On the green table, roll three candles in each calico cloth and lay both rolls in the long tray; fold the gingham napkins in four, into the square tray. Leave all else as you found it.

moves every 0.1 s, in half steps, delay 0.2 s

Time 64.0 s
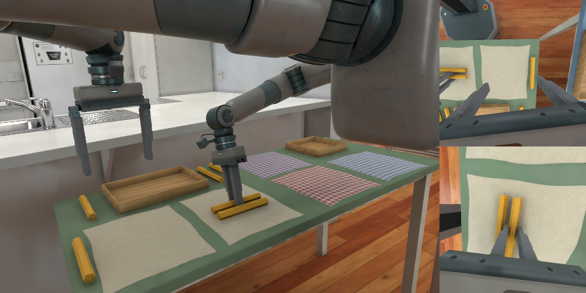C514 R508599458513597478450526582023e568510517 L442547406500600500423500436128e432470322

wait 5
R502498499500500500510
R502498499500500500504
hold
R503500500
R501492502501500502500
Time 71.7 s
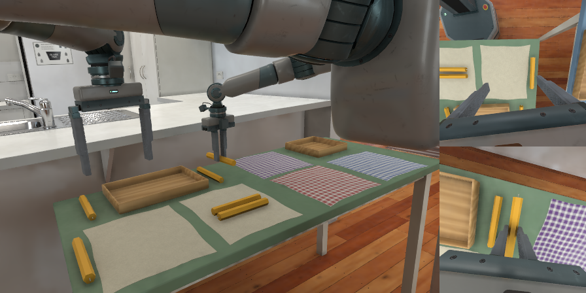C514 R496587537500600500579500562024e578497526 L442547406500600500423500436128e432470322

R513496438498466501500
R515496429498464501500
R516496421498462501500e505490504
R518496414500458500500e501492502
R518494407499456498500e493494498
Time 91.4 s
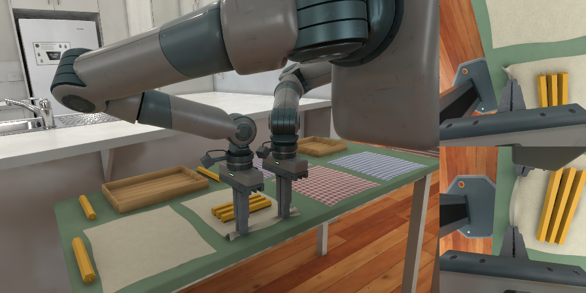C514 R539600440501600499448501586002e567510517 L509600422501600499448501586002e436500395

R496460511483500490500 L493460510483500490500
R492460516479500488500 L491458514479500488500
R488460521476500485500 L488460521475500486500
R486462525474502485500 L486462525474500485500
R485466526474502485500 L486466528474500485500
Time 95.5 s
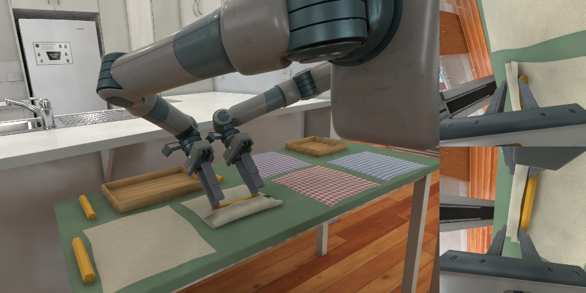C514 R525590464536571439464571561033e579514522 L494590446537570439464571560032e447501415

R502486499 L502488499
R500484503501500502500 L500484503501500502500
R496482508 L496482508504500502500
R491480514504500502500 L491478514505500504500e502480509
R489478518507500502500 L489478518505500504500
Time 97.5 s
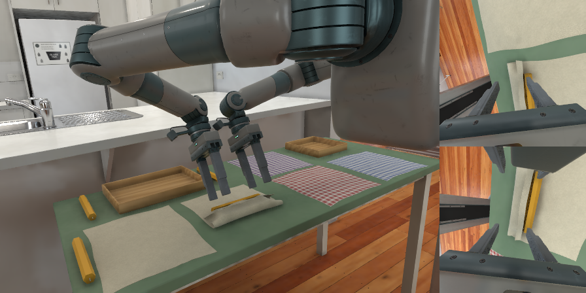C514 R528586460523590463454544577074e582501527 L496585441522590462454544577073e439486405

R529508451538498524505 L531508452538500521505
R525510456531500522500 L529510458534500519500
R521512464526500518500 L523510468529500516500
R516516475522500513500 L518514477524500512500
R511518482518500511500 L512518483519500508500
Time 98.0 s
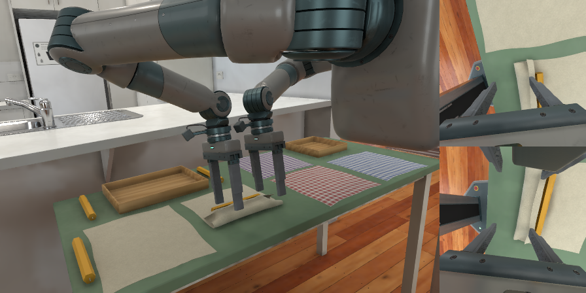C514 R533588451507599487449515585088e575496525 L502588432507599487449515585088e436482398

R509524488514500509500 L510524487514500509500
R507526490512500509503 L509526488513500508500
R507524492509500506500 L508524491509500506500
R505518494508500504500 L506518495508500504500
R502512499 L503512500
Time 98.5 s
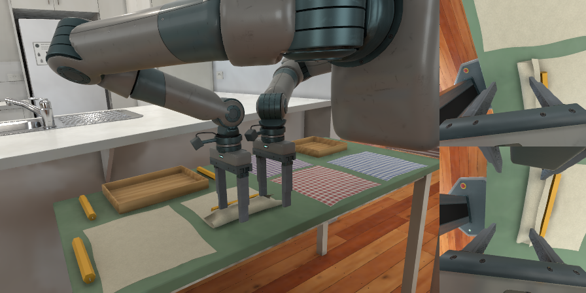C514 R535593448501600498448502586091e570499521 L504593429501600498449502586088e435488397

R498506504 L500506503
R497502510 L496502508
R494500515 L492500513
R492498516 L490498517e502486506
R492498516 L490498517
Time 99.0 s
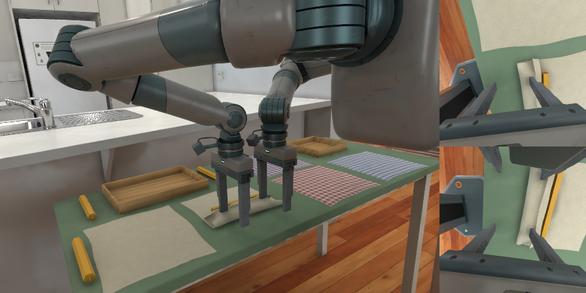C514 R534594448500600500448500586091e569501520 L504594430500600500448500586088e435490397

R492498513 L494498515
R492498513 L494498512
R492496513 L494496512
R494494512 L494494512
R494494512 L494494512
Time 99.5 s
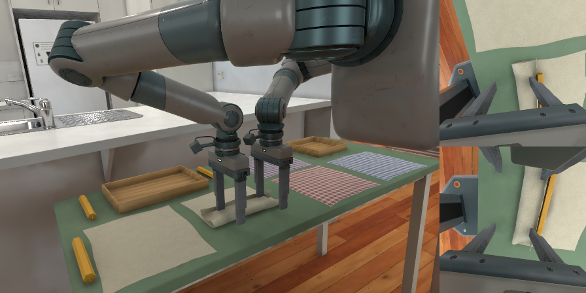C514 R532594452500600500448500586091e570499522 L502594433500600500448500586088e436488398

R496496511 L494496512
R494498512 L494498512
R492498513 L494498515
R492500516e506492505 L492498516
R492500516e506492505 L492498516
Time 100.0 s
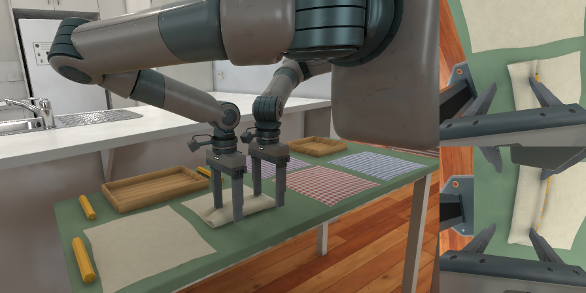C514 R531594454500600500448500586091e572498522 L500594436500600500448500586088e436487398

R494500515e505494504 L492500513
Re506496505 L494500509
R499498506
R500498503
hold
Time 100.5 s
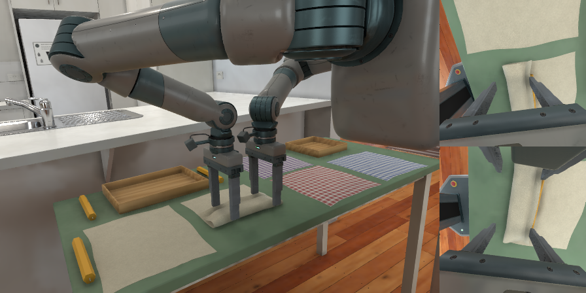C514 R529594457500600500448500586091e573497523 L498594439500600500448500586088e436486398

hold
hold
R500496500500500500484 L501496502500500500486
R498492504500500500460 L499492506498500501462
R498490507500500500468 L497490510
R496488511500500500478 L497488512498500501479
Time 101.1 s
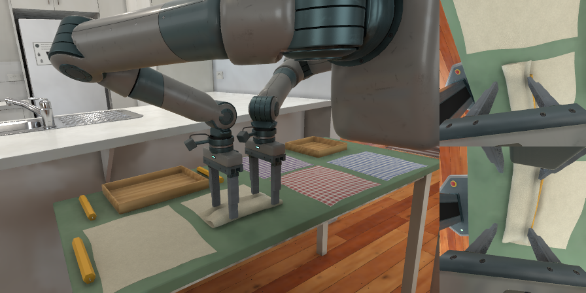C514 R529594458500600500448500586052e573496523 L498594439500600500448500586051e436485398

R495492514 L495492514
R494496515500500500481 L494494515500500500481
R494500515 L492498516
R492500516500500500495 L492500516500500500496
R492502513 L492502513
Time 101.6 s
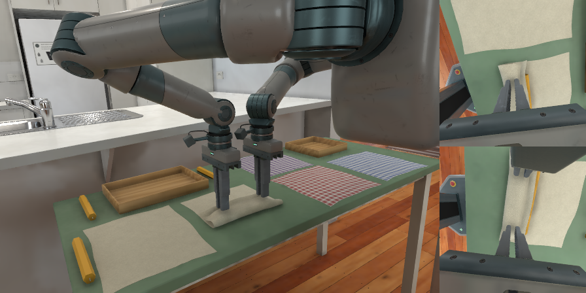C514 R527593461500600500448500586011e574495524 L497592442500600499448500586011e436484399

R494502509 L496502511
R499504506 L498504507
R501506502 L500506503
R503508500 L500506500
R502506499 L502506499
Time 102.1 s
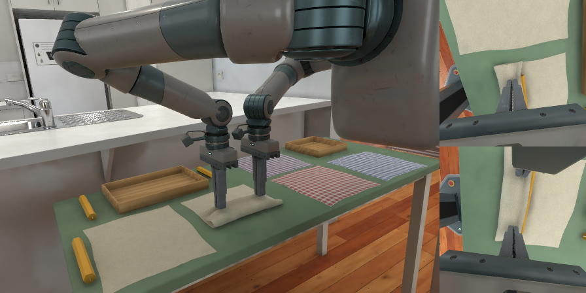C514 R526593463500600500448500586003e575495525 L495593444500600499448501586004e437484400

L502504499
hold
hold
hold
R500500500 L502500499
R500502500 L502500499502500499497
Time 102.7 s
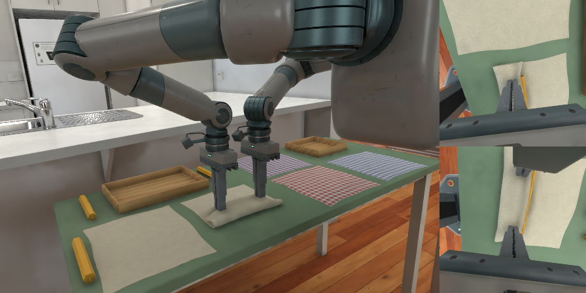C514 R526594463500600500448500586003e575496524 L495594444500600499448501586004e437485400

L502502499
R502502499 L500502497501500502506
R502502499 L500502497501500502500
hold
hold
hold
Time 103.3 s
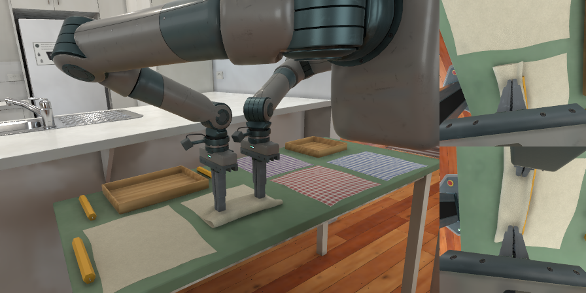C514 R526595463500600500448500586003e574496524 L495595444500600500448500586002e436486400

hold
R499500506 L499500506
R494500512 L494500512
R492500516 L492500516
R492500519 L489500518
R492500519 L489500518
R492500519 L489500518
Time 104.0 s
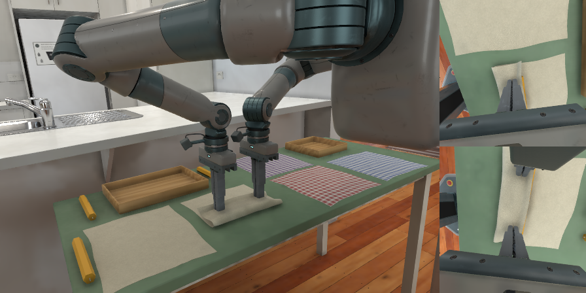C514 R525595464500600500448500586003e575496525 L494595446500600500448500586002e437486400

R490500517 L490500520
R489500518501500502500 L492500519
R489500518e501494502 L489500518
R490500517e502492503 L490500517
R490498517 L490498517e503494508
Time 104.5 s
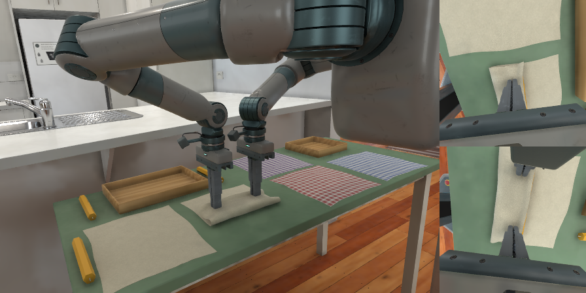C514 R522595468500600500448500586003e576495525 L492595450500600500448500586002e437485401

R490498517 L490498517
R490498517 L490498517
R492498516 L490498517
R494498512 L492498513500500500500
hold
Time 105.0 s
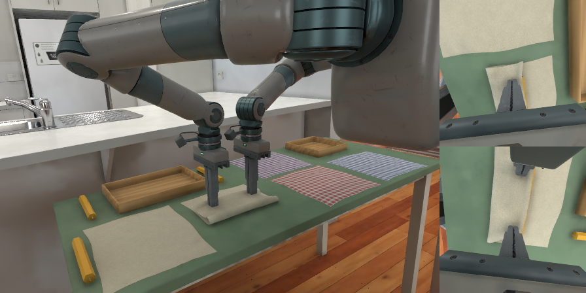C514 R520595472500600500448500586003e577494526 L489595453500600500448500586002e438484402

hold
hold
hold
hold
R503498500500500500506 L503496500500500500507
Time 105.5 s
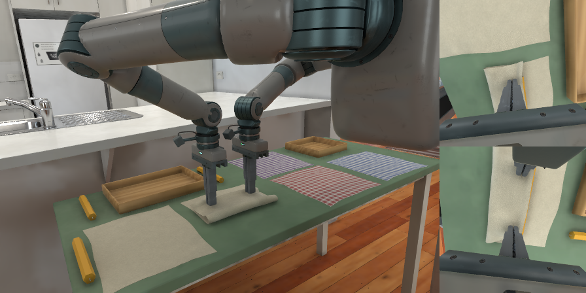C514 R519595473500600500448500586003e577494526 L488595455500600500448500586002e438484402

R501490502495500496500 L501490502496500498500
R500482503490500493509 L500482503491500494506
R496474505483500490500 L498476507483500490500
R496474508478500487507 L496474508478500487506
R494480509474500485500 L497480510474500485500
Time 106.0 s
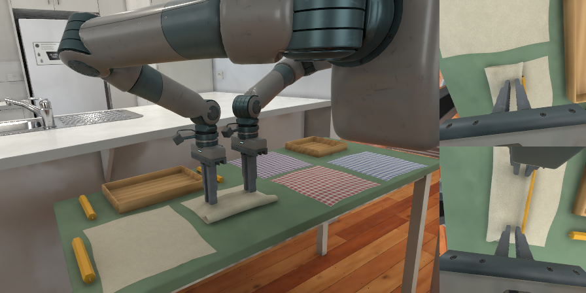C514 R519593474503600495448505585013e578493527 L488593455503600496449505586014e438483403

R494488512472500483506 L496488511472500483507
R494494512468500481500 L495494514468500481500
R492498513467500480507 L494496515467500480507
R492500516464502479500 L492496516466500478500e531536549
R489498516464500479505 L492498516466500478504
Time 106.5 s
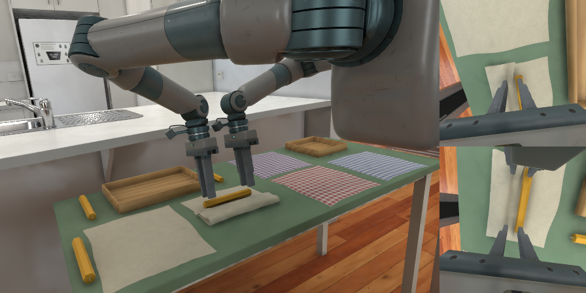C514 R518591477515596475451529582033e580496527 L486591458515596475451529582034e441486409

R491498514466500481500 L492498516467500480500
R493498510467500482500 L495498514468500481500
R496498508470500483500 L497498510471500482500
R496498505474500485500 L498498507474500485500
R498502501478500487500 L500502503478500487500
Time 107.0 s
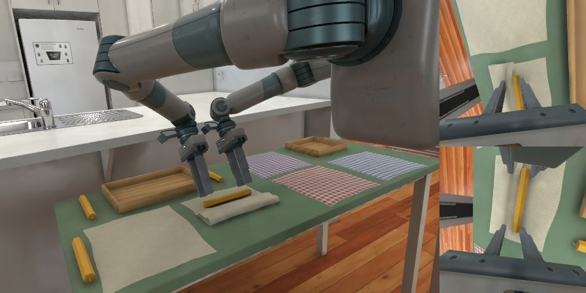C514 R516591480528584453457555572038e576505524 L485591461528584454457554572038e449494419

R500506500482500489500e472526476 L500506500482500489503
R503512498486500491500 L503512498484500492500
R503514498487500492500 L502516496485500494500
R502516496490500493500 L502516496488500494500
R502514496491500494500 L502514496491500494500
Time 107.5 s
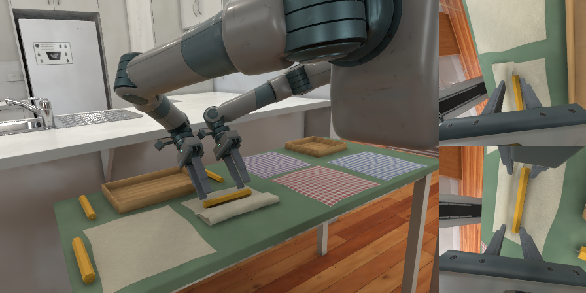C514 R515593480535574442462567563038e572511519 L485593462535574443462567563041e456502425

hold
hold
hold
hold
hold
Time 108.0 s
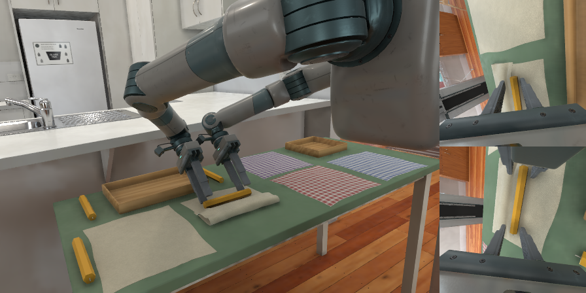C514 R516595480536570439464571560038e570514517 L485595461537571439464571560041e458506427

hold
R505498494 L505498494
R507498490 L507498490
R509498486 L509498486e496494495
R509498486 L509498486
R511498484 L509498486
R509498486 L511498484
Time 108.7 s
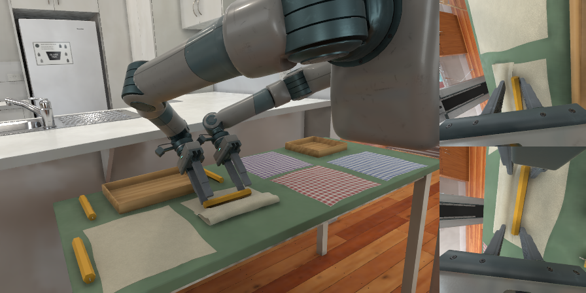C514 R516595478536571439463571560038e571514518 L486595460537571440463571560041e457505426

R509498486 L510498483
R509498486 L510498483
R509498486 L508498484
R511498484 L509498486
R511498484 L509498486
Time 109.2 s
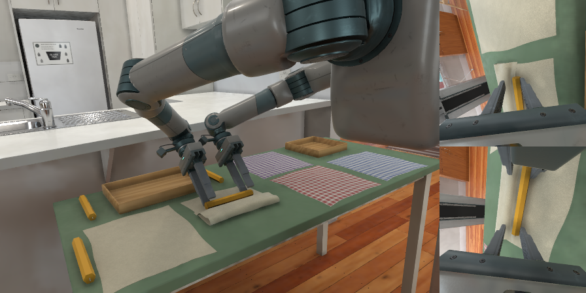C514 R518595475536571439464571560038e573514519 L487595457537571440463571561041e455504424

R509498486 L509498486501500502500
R509498486 L511498484
R509498486 L509498486
R507500490502500499500 L506498488
hold
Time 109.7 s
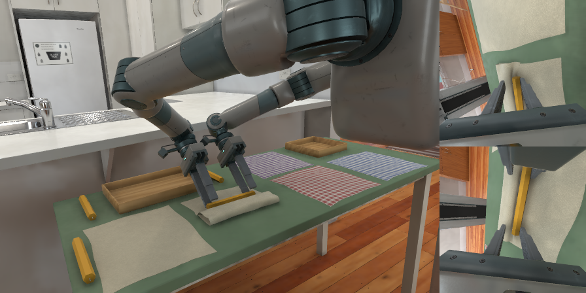C514 R520595473536571439464571560038e574514520 L489595454536571440463570561041e453503422

hold
hold
R498492504501500502503 L500492503
R496486508502500503500 L497488510501502502500
R492480513506500505500 L495482514505502504500
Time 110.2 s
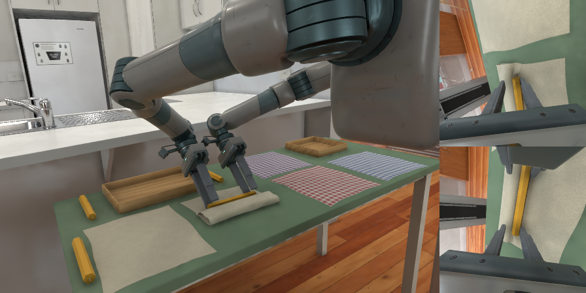C514 R520595472537571440464571561041e574514520 L489595453536571440463570561041e452503421

R492480513508500507500 L492482513509502506500
R498484511513500508500e505470514 L493484508513500508500e488472494
R505490506517500510500 L494490502517500510503e481468484
R509494506524500515500 L494494495522500513500e473462478
R515496504528500517500 L491496492526500515500
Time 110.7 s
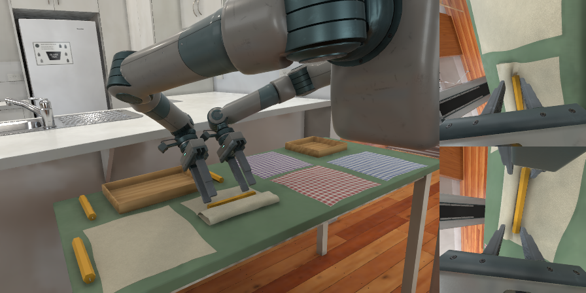C514 R519592475533577445461564566041e576509522 L488592456533576444461565566043e451498420

R519496506533500520500 L488498487532500519500
R521496504534500522503 L486496488536500521500
R522496506538500524500 L485496486540500523500
R522496506538500524500 L485496486540500523500
R521496504537500522500e519450516 L486496485538500521500
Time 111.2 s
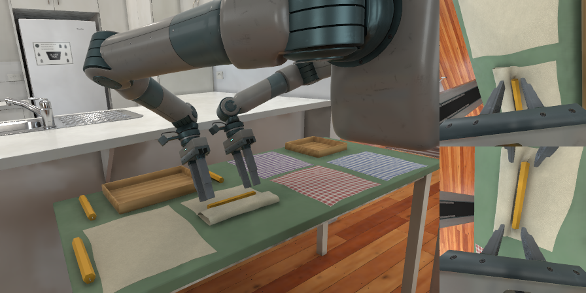C514 R523592476522591464453542578044e583499528 L485592454521591463454542578044e442488410

R520496503534500522500 L488496487536500521500
R517496502530500520500 L492496489532500516500
R514498502525500516500 L493498490526500515500e483480468
R511504502521500512500 L494504492521500512500e488490474
R510514500517500510500 L495512494518500511500e491498484
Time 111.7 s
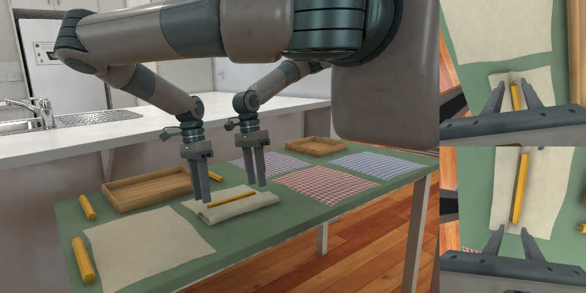C514 R526591477507599487449514585044e586491530 L482591451507599487450515585044e436482400

R509526498514500509500 L496524495516500508500e494510489
R504530499513500508500 L499530496513500508500
R506534498509500506500 L499534496509500506500
R504530499508500504500 L499530496508500504500
R503522500 L500524497
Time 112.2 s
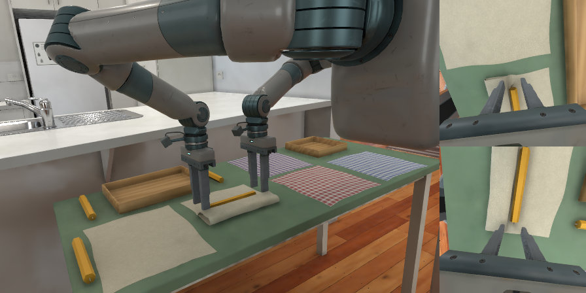C514 R527596477501600498449502586044e584493530 L481596451501600498449503586044e435483397

R502516499 L503516498
R502510499 L502510499
R502508499 L502506499
hold
hold
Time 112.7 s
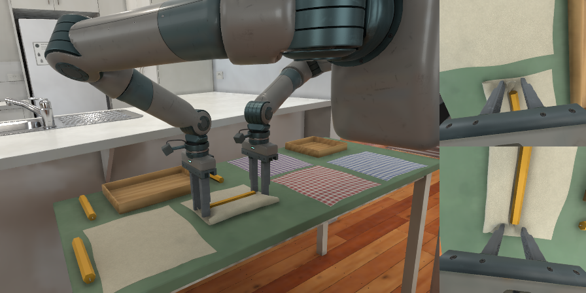C514 R527600477500600500449500586044e584495529 L481600450500600500449500586044e435486397

hold
R503500498500500500495 L503500498500500500495
R505500496500500500490 L505500496500500500490
R505500494 L505498494
R505498494501500502495 L505498494500500500493
R507498492 L504498492
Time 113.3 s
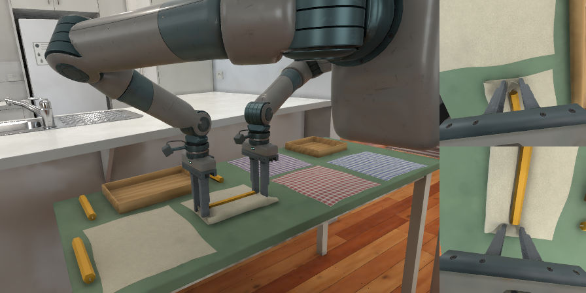C514 R528600477500600500449500586034e584496529 L481600450500600500449500586034e435486397

R505498494500500500492 L505500494500500500497
R505500494 L505500494
R505500494500500500497 L505500494500500500494
R504500492 L504498492
R505498494500500500494 L504498492501500502495
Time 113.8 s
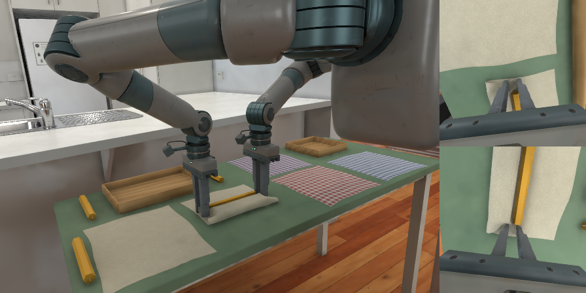C514 R529600476500600500449500586018e584496529 L482600449501600500449501586018e435486396

R505498494 L504498492
R505498494500500500497 L505500494500500500496
R505500494 L505500494
R504500492500500500497 L505500494498500501497
R506500491 L505498494
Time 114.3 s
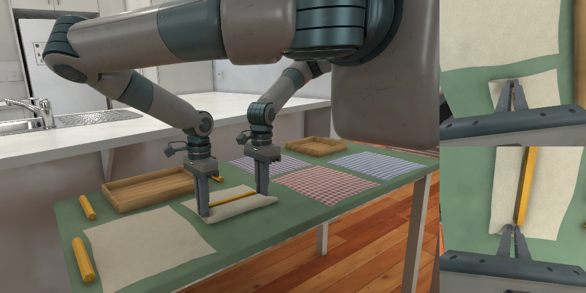C514 R529600475500600500449500586009e584496529 L483600448500600500449500586008e435486395

R506500491 L505498494
R507500492 L504498492500500500500
R505500494 L504500492
R505500494500500500490
hold
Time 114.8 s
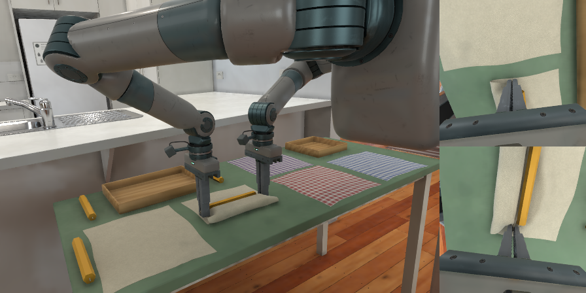C514 R530600473500600500449500586005e584497529 L483600447500600500449500586003e435486395

L503498498
hold
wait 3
R502494499 L502492499
R502486499 L502486499
R502478499 L502476499
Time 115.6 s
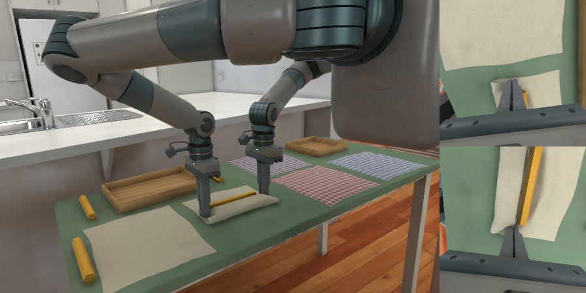C514 R530600473500600500449500586002e584497529 L484600446500600500449501586003e434486395

R502470499 L502470499
R503468500499500498500e501472504 L502466499499500498500
R503466500496500498500 L500466500496500498500
R501468502494500495500 L499468498492500496500
R501470502491500494500 L497470500489500496500e503476508
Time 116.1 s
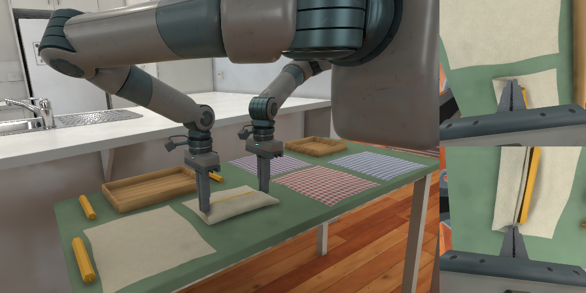C514 R530595473500600499449501586002e584494529 L484595446501600499449501586003e434483394

R503474500490500493500 L497474500491500494500e506476511
R503480500491500494500 L500480500491500494500e503484508
hold
R503494500
hold
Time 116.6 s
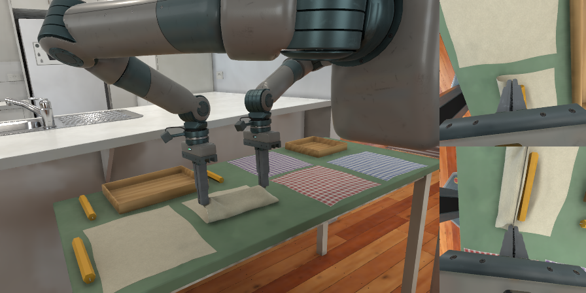C514 R530590473504600493449508586002e585489530 L483590446504600493449508586003e434479395

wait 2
R501498502499500498500 L498498501
R498500504 L497498502497500500500
R496500508495500496500 L493498508494500499500
R494500512492500496500 L492500513492498496500
R492500519491500494500 L490500517491498494500
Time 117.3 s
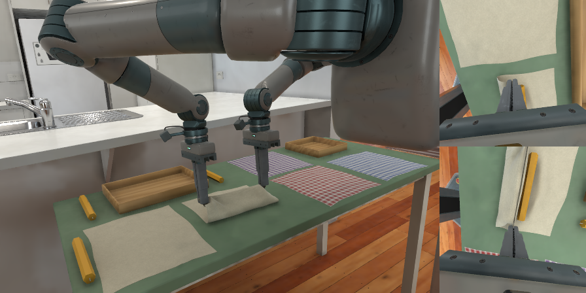C514 R530590474505600492449509585002e586489531 L483590446505599491449510586003e435478396

R490502520490500493500 L489502518491498494500
R490502520490500493500 L489502518489500496500
R492504519490500493500 L490502517488500494500
R492504516487500492500 L492504516488500494500
R492506516487500492500 L491506514487500492500
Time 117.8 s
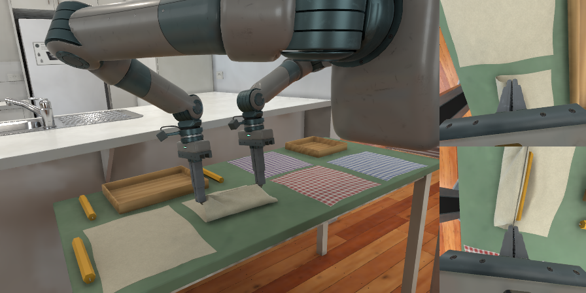C514 R528590477509599486449517584002e587490531 L481590450509599486449517584003e436480398

R494510515486500491500 L492508513487500492500
R494512515486500491500 L492510513486500491500
R496514511486500491500 L494514509487500492500
R496516508487500492500e490520493 L495514506487500492500e517522532
R499516506491500494500 L498516504489500496500e516522528
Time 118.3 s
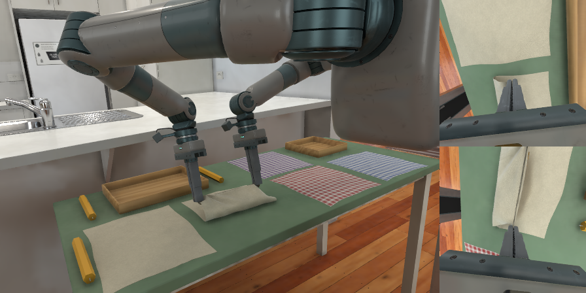C514 R526592481515596475451529582002e587495530 L479592453515596475451529582003e438485404

R500516503494500495500 L498516501492500496500e513520520
R501516502495500496500 L500516500493500498500
R500514500 L500512500496500498500
L500508500
R502504499499500498500
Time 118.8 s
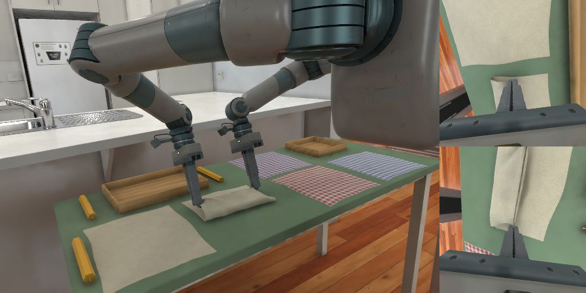C514 R525596482519593469452536580002e586498529 L478596454519593469452536580003e440488407

hold
R502498499
hold
hold
R502500503501500502500 L502502499
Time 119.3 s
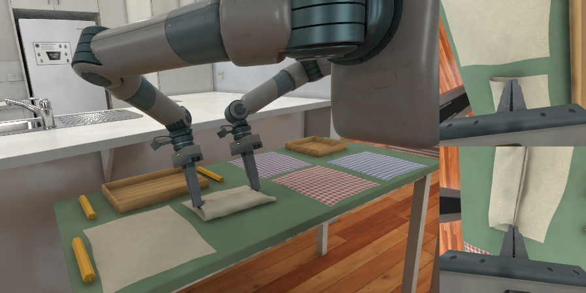C514 R525597482520593468452538579002e585499529 L478597454519593468452537579003e441489408

R502502506 L503504500501500502500
R503504508504498502500 L504506499504500502500
R503506508504498502500 L504506499
R502506509504498502500 L504506499504500502500
R502506509504500502500 L504506502
L503504500
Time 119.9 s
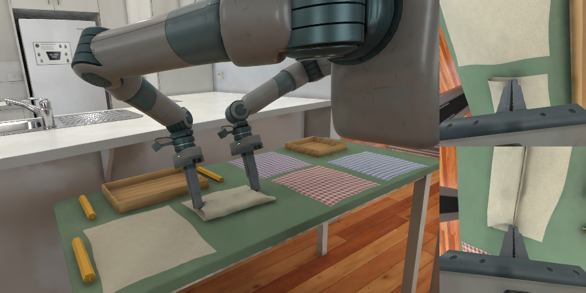C514 R525598483518593470451535580002e586499529 L479598455518594470452535580003e441489408

L503502500501500502500
L502498499
R503498500
hold
hold
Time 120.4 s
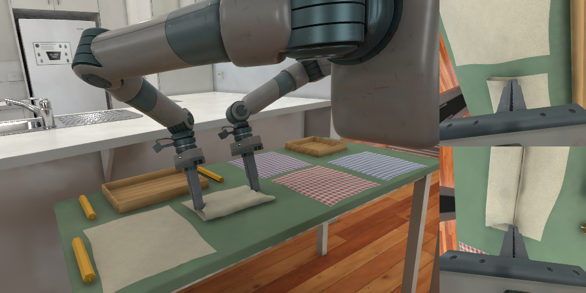C514 R525599484518594471451534580002e586499529 L479599455518594471451534580003e441490408

R503498500500500500510 L500498497500500500505
R503498498500500500512 L500496497500500500511
R503496498
R502494496500500500506 L502492499501500502506
R502488499503500500500 L502486499
R503482500504500502506 L499480498502500503506
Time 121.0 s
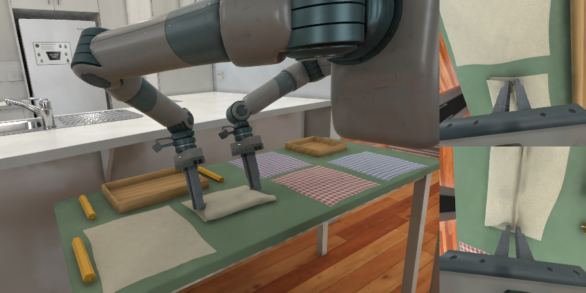C514 R526599484518594471451534580020e587499530 L479599455518594471451534580020e441489407

R502474503505500504500 L499476498504500502500
R503470500505500504511 L499472498505500504511
R500472497508500504500 L502472499508500504500
R498474491509500506515 L506474498510500507515
R497476482513500508500 L511476494513500508500
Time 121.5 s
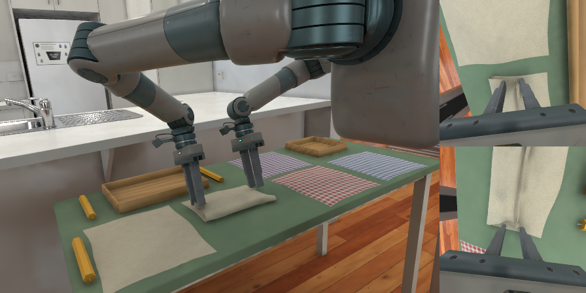C514 R526594485516595473451531581037e588495531 L479595455516595473451531581037e439486405

R494476475514500509513e496486501 L517478492514500509513e493468488
R492478469516500511500e478474494 L518478491516500511500
R492480469516500511505 L520480493516500508505
R492484473513500508500 L518482494513500508500
R494488479509500506500 L515488494509500506500
